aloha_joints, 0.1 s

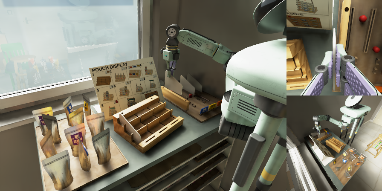R joints 59 107 -70 88 108 -110 -147, 721 -103 197, 0 0 -100, 6 -100 0, 3. Torso joints 601. Base. Camera -19 571 585, 74 -48 -48, -55 -84 0
[1.024, 1.876, -1.214, 1.543, 1.884, -1.918, -2.572, 0.03, 0.601, 0.000, 0.000, 0.000]

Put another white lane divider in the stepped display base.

[0.986, 1.902, -1.179, 1.632, 1.948, -1.919, -2.449, 0.00, 0.601, 0.000, 0.000, 0.000]
